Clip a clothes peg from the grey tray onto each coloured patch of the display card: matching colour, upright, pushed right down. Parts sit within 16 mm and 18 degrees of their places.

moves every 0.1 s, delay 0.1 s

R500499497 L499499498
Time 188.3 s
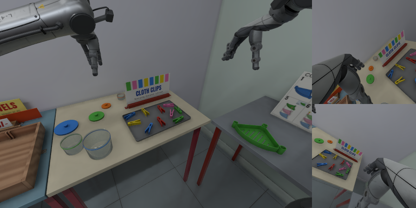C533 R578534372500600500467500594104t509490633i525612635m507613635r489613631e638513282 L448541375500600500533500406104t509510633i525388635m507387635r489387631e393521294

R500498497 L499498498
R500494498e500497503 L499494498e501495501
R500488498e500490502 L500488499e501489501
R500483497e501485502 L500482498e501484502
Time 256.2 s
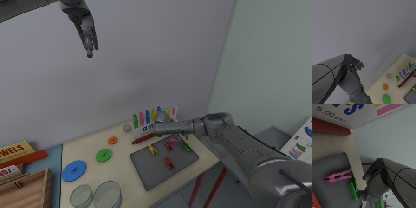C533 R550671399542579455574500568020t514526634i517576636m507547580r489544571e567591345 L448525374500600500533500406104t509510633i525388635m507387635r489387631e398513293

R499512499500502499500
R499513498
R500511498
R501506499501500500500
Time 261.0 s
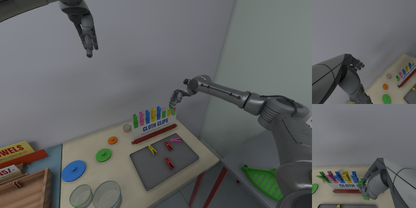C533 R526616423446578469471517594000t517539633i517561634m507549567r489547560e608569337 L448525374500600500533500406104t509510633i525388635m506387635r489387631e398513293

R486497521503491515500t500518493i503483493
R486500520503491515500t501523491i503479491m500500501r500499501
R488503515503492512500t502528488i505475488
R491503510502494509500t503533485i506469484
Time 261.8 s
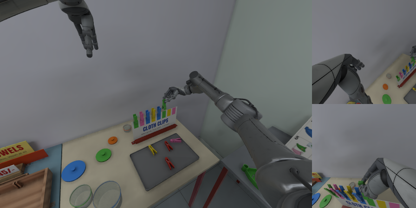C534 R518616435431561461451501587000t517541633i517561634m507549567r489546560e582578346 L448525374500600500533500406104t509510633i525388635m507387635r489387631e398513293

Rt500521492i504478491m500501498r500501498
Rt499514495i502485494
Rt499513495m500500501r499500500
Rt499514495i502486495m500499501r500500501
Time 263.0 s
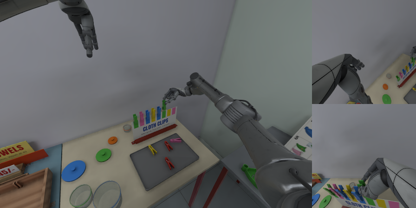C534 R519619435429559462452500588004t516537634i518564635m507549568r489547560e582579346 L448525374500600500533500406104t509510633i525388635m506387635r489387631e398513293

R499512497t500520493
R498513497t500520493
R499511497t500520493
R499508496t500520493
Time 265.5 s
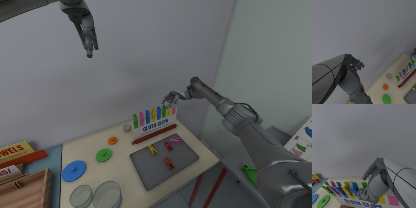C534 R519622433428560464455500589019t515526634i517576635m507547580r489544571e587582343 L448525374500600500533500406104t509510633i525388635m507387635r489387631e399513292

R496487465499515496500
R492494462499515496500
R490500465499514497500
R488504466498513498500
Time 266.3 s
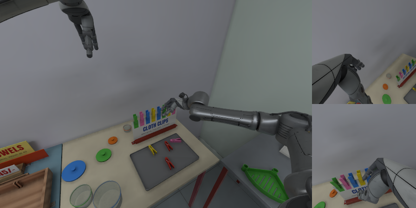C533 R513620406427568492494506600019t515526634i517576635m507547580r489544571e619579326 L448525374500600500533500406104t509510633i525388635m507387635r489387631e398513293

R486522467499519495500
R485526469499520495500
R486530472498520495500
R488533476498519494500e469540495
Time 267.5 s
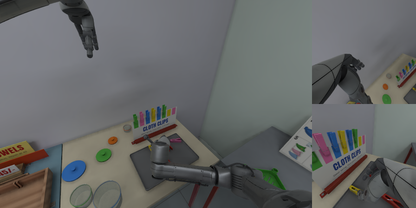C533 R502663381459582539572503570019t515526634i517576635m507547580r489544571e586629312 L448525375500600500533500406104t509510633i525388635m506387635r489387631e399514293

R499514498499510497500
hold
hold
hold
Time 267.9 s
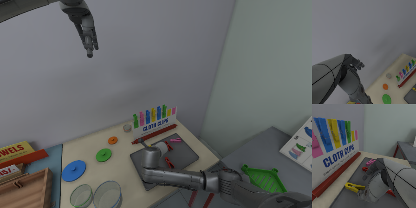C533 R502670381469584544582500558019t515526634i517576635m507547580r489544571e577633311 L448525375500600500533500406104t509510633i525388635m506387635r489387631e399513293

hold
hold
R500499500
R500500501
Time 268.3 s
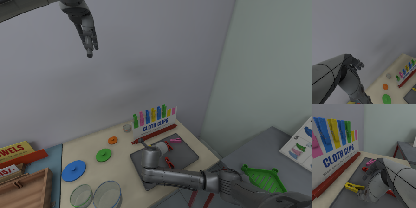C533 R502670381469585544582500558019t515526634i517576635m507547580r489544571e577633311 L448525375500600500533500406104t509510633i525388635m507387635r489387631e399513293

R501501502
hold
hold
R500500499
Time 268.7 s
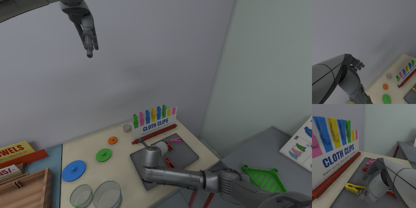C533 R502670382469585544582500558019t515526634i517576635m507547580r489544571e577633311 L448525375500600500533500406104t509510633i525388635m507387635r489387631e399513293

R500506499
R499513499
R499515500
R500514499
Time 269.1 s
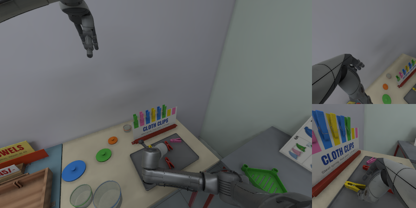C533 R502674382469585544582500558019t515526634i517576635m507547580r489544571e577634310 L448525375500600500533500406104t509510633i525388635m507387635r489387631e399513293

R501511498t500504500i499496500e498499501
R500508499t501507500i499493500e498498502
R500504499t501510500i500490500
Rt501509500i501489500
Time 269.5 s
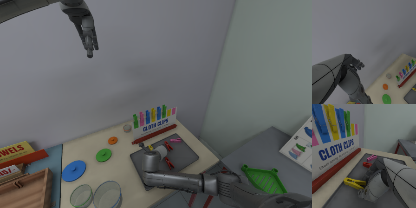C533 R502679382469585544582500558012t515531634i516571635m507547580r489544571e576634309 L448525375500600500533500406104t509510633i525388635m506387635r489387631e398514293

Rt500504499i501494498
Rt502521492i504477491m500500498r500500498
R500498499499500499500t504537482i507464481m500500496r500500497
R500492499t505542479i508462479r500500497
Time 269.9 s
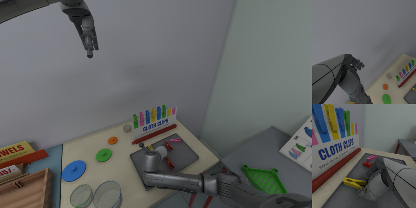C533 R502679382469585543582500558006t516534633i517565634m507548579r489544570e576635309 L448525375500600500533500406104t509510633i525388635m506387635r489387631e398514293

R500484500500499498500t504538481i507466481m500500497r500500497
R501475500499496495500t502529487i505473486m500500497r500500497
R501469500498494492500t501521491i504480491m500500497r500500497
R502467501498492489500t500514495i502485494m500500497r500501497e501484521
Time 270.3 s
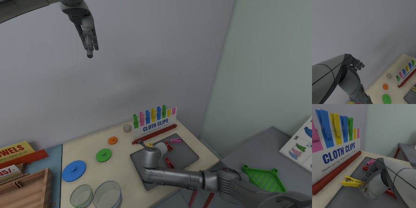C533 R503671382472587541579496561000t517541632i518561633m507548574r489544566e577633311 L448525375500600500533500406104t509510633i525388635m506387635r489387631e399514293

R502467502497491486500t501519493i504481492m500500497r500501497e501480524
R504466503497490485500t502523490i505476489m500500497r500501497e500478524
R504467504496489485500t503528486i505472485m500500497r500501497e500478523
R505468505496489485500t501521491i501479490m500500497e500477523
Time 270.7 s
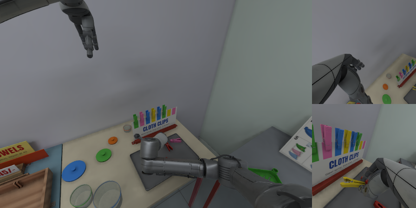C533 R505657383486593534567484572000t517540632i518561634m507548570r489545562e578625320 L448525375500600500533500406104t509510633i525388635m507387635r489387631e399514293

R506468506497490485500t500513495i502487495m500501497r500501498e500476522
R507468507497490485500t500512496r500501499e500475521
R508469508497490485500t501512496i494486494e501474520
R508471510496490485500t502515495i500485494e502473519
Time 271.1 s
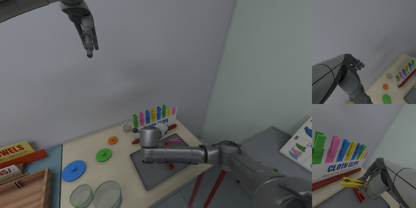C533 R508644386503596528550474583002t517538633i518563634m507549567r489546560e579615329 L448525374500600500533500406104t509510633i525388635m507387635r489387631e399513293

R509472512496490485500e502472518
R510473514497490485500e504471517
R510474515497490485500
R510476517497490485500
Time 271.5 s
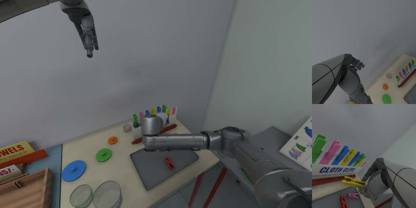C533 R513632392521594525530469590003t516537633i517563634m507549567r489546560e581602337 L448525374500600500533500406104t509510633i525388635m506387635r489387631e399513293

R511478519497490485500
R511480521497490485500
R510482522496489486500
R510484523496489486500t503521491i504481492m500500501
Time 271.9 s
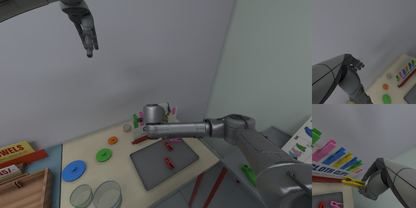C533 R518623401539589525508470595003t516537633i517563634m507549567r489546560e583591342 L448525374500600500533500406104t509510633i525388635m507387635r489387631e399513293

R510486524497490485500t503526489i504477490
R510488526498490485500t504529487i505473487e500477507
R509490527497489486500t504530485i502469483
R508492527497490486500t505532483i501467479
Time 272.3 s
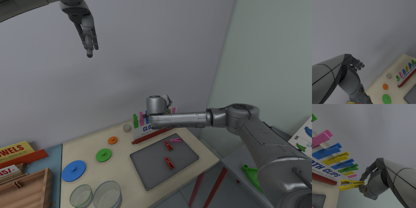C533 R524617413554579528486476596000t517541632i521561634m507549568r489546560e584580345 L448525374500600500533500406104t509510633i525388635m507387635r489387631e399513293

R506495527497490486500t505534482i506465479
R504496529497489485500t505534482i507466480
R502498529497489485500t505534482
R499501529497489486500t505534481e484491506
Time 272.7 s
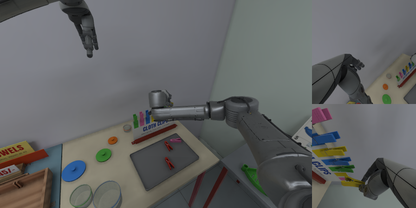C533 R527615427567567533467486593000t517541632i518561634m507549568r489546560e582574348 L448525374500600500533500406104t509510633i525388635m507387635r489387631e398513293

R496502527498489486500t505534481
R495502521498491488500t505534481
R494502513498493491500t505533482
R496501505499495496500t505533482
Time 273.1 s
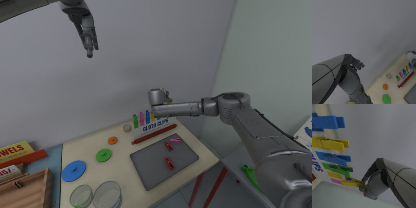C534 R526616438574554540453499588000t517541632i517561634m507549568r489546560e576571350 L448525374500600500533500406104t509510633i525388635m507387635r489387631e398513293

Rt505531484i507468482
Rt503524489i505475487m500500499r500501499
R499499498501500500500t502516493i503482492m500501498
Rt502511496i502487495
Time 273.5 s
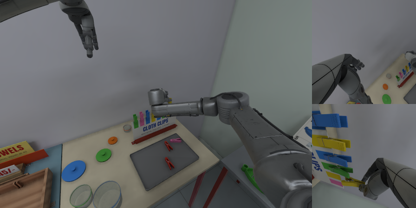C533 R525616439574553542450500587000t517541632i517562634m507549567r489547559e575570350 L448525374500600500533500406104t509510633i525388635m507387635r489387631e398513293

hold
Rt502513496m500499501r500500501
hold
R500498497
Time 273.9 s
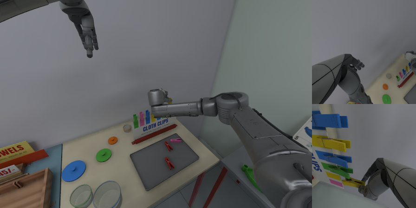C534 R525616439574553542450500587003t516537633i517563634m507549567r489547559e575571350 L448525374500600500533500406104t509510633i525388635m507387635r489387631e399513293

hold
R499498498t503517494r500499500
hold
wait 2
R498503498500501501500
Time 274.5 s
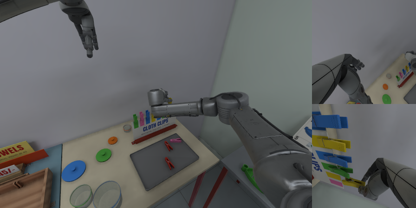C533 R525616439574553542450500587003t516537633i517563634m508549567r489547560e575571350 L448525374500600500533500406104t509510633i525388635m507387635r489387631e398513293

R497507497500501502500
R497511497
R499512498500500501500
R500514498
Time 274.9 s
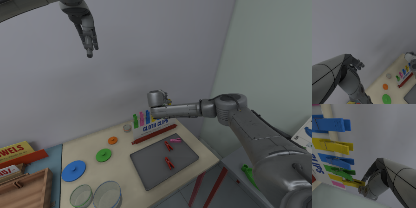C533 R524619438573554542451499587003t516537633i517563634m508549567r489547560e574573350 L448525374500600500533500406104t509510633i525388635m507387635r489387631e398513293

R500513499
R500510499
R500507498t502513496i502489496
R500504498t501504499i501496499
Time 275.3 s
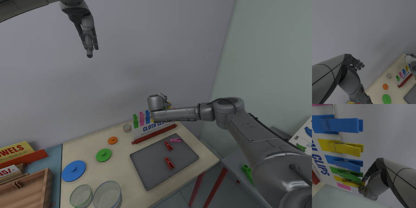C533 R524625439573555541451499587003t516537633i517563634m508549567r489547560e573576349 L448525374500600500533500406104t509510633i525388635m507387635r489387631e398513293

R500501498t500499500i500499500
R500500498i500498499
R500500498i500497499
R499500499t500502499i500498499
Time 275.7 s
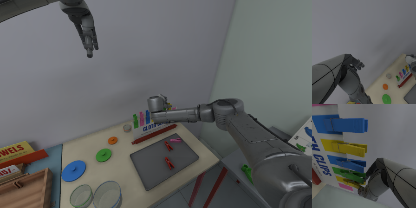C533 R524627438573555541451499587010t516532634i517568636m508549567r489547560e573577349 L448525374500600500533500406104t509510633i525388635m507387635r489387631e398513293

R499500499t500500499i500500499e495498501
Rt499496499i500505499m500499503r500499503
Rt499494500i500507500m500499504r500499505
Rt499494501i500507501m499499509r500499507
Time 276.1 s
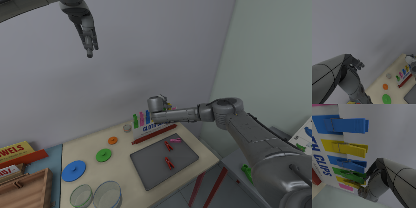C533 R524627439573555541451499587012t515531633i516569635m508548568r489546561e572576349 L448525374500600500533500406104t509510633i525388635m506387635r489387631e398513293

R500494498t500497501i500503501m499498508r500499506
R501486497m499500507r500499505
R503478494499501502500m500500502r500499504
R506472488498502505500m500501502
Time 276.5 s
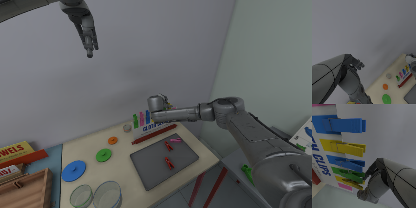C534 R524625438573555541451499587019t514525634i516576636m507546577r489544569e573575349 L448525374500600500533500406104t509510633i525388635m506387635r489387631e398513293

R512474482497503509500m500501502
R516482475496504514500
R519493472495505516500e534494490
R520503472495505516500m500500501e535498487
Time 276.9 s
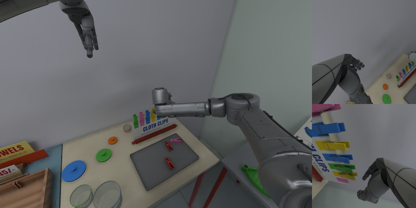C533 R529616431566566536455496589020t514526634i517576636m507547579r489544571e585570347 L448525374500600500533500406104t509510633i525388635m507387635r489387631e399513293

R519510474495505517500e531503487
R518517476494505517500
R516521478494505517500
R515524480494505517500
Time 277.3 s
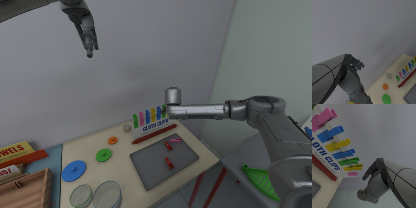C533 R536621420549583527462493592020t514526634i517576636m507547580r489544571e600570341 L448525374500600500533500406104t509510633i525388635m507387635r489387631e398513293

R513526483495505516500
R512528486495505516500
R510530489495504517500
R509531491495504517500
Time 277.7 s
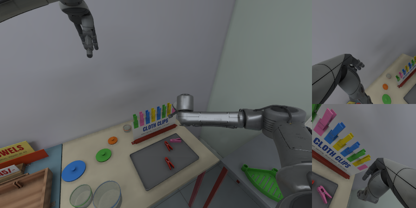C533 R541633412528595516471492596020t514526634i517576636m507547580r489544571e611575333 L448525374500600500533500406104t509510633i525388635m507387635r489387631e398513293

R507532492495505517500e512514486
R506532493495505517500
R506533495495504517500
R505533496495504516500
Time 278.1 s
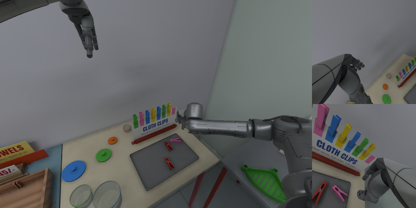C533 R544648409503600507480494598020t514526634i517576636m507547580r489544571e617582326 L448525374500600500533500406104t509510633i525388635m507387635r489387631e398514293

R504534497495505516500
R503534498496505517500
R503530499496504516500
R502523499497503512500
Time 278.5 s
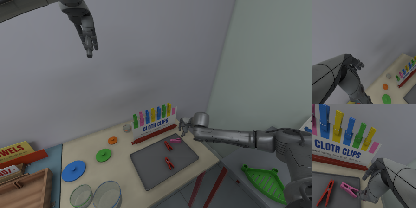C533 R545663408478598500488498599020t514526634i517576636m507547580r489544571e619591321 L448525374500600500533500406104t509510633i525388635m507387635r489387631e398514293

R501513499498503508500
hold
hold
R499499498
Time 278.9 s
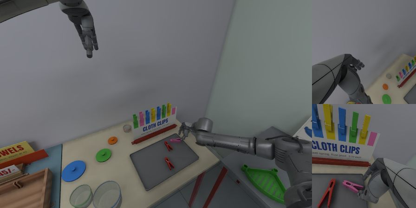C533 R545670408466594497492500600020t514526634i517576636m507547580r489544571e619596318 L447525374500600500533500406104t509510633i525388635m507387635r489387631e398514293

hold
R499503499
R499510499
R499514498500499500500
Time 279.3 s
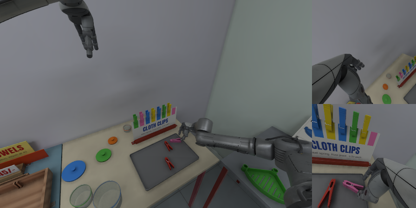C533 R545671408466594497492500600020t514526634i517576636m507547580r489544571e619597318 L448525374500600500533500406104t509510633i525388635m507387635r489387631e398514293

R499514498
R499512498t501503500i500496500e493507502
R500510499t501507500i500493500e494506502
R500506499t501510500i500490500e495505501
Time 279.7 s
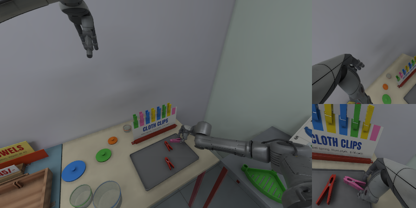C533 R545677408466594497491500600019t515526634i517575636m507547580r489544571e616600318 L448525374500600500533500406104t509510633i525388635m507387635r489387631e398514293

Rt502511500i501489500e496503501
Rt500507498i501492497m500500499
Rt502523491i504476490m500500497r500500498
Rt504538481i507462479m500500496r500500497
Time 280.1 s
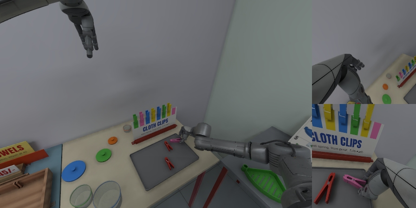C533 R545679408466594497491500600009t515532635i517569637m507547580r489544571e616601318 L448525374500600500533500406104t509510633i525388635m507387635r489387631e398514293

Rt505542479i508461478r500500497
Rt504538480i507465480m500500497r500500497
R499498499t502529487i505473486m500500497r500500497
R499498500t501521491i504479491m500500497r500500497
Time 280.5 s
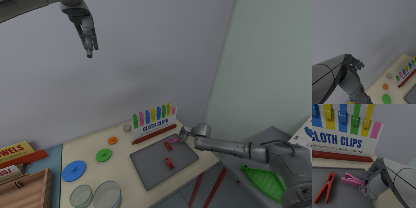C533 R545680408466594497491500600000t517540632i518560633m507547576r489544567e616601317 L448525374500600500533500406104t509510633i525388635m507387635r489387631e398514293

Rt500513496i502486495m500500497r500501497
Rt500512496i503487495m500500497r500501497
Rt500513495m500500497r500501497
Rt501516494m500500497r500501497
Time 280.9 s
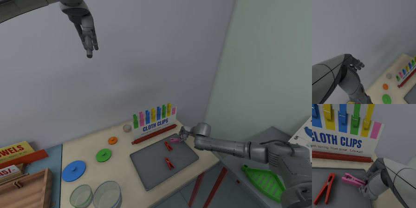C533 R545679408466594497491500600002t516537633i517563635m507548572r489545563e615601318 L448525374500600500533500406104t509510633i525388635m506387635r489387631e398514293

R499494498t501517494m500500497
R499487498501500499500t501517494i501483493m500501497r500501498
R499478499502499496500t501517494r500501499
R498471499502498492500t501517494
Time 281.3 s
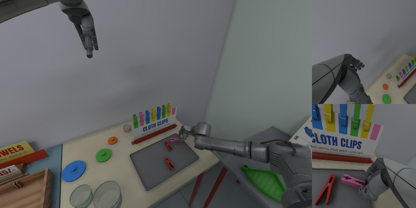C533 R545677408466594497491500600004t516536633i519564635m507548568r489546560e616600318 L448525374500600500533500406104t509510633i525388635m507387635r489387631e398514293

R497467500503498488500t501519493i503481492e501479512
R495466501505497484500t502523491i504477490e497478515
R495467502505496483500t503528488i505473487
R495467503505496483500t503531486i506470485
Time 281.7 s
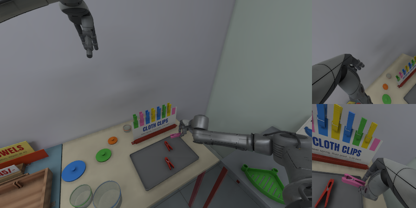C533 R544664409483599502488496599003t516537633i517563634m507549567r489547560e618592322 L447525374500600500533500406104t509510633i525388635m507387635r489387631e398514293

R495468504505496482500t503533483i506468482
R495468504505496482500t504535482i508466480
R494468505505496482500t503534482
R494468506505496482500t504536481i508464478
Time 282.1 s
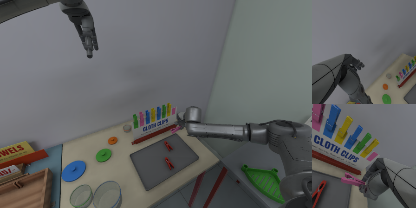C533 R544651411509599510480492598000t517541632i518561634m507548567r489547560e614585328 L448525374500600500533500406104t509510633i525388635m507387635r489387631e398514293

R494470507505496483500t504536481
R494470508505496482500t503532484i507467482e482485517
R494471510505496482500t501525489i505473487
R493472512505496482500t500517494i503480492m500501499r500501499
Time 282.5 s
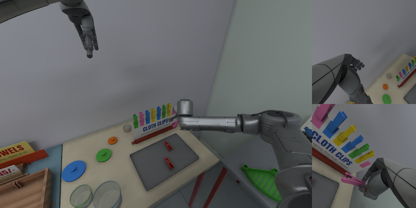C533 R543637415534592519472491596000t517541632i517561634m507548567r489547560e608578335 L448525374500600500533500406104t509510633i525388635m507387635r489387631e398514293

R493473513505496483500t500513496i503484494
R493474515506496483500t500514495
R492477517506496482500t500516495i503484494m500500501r500499501
R492479519505496482500t500516494i502484494
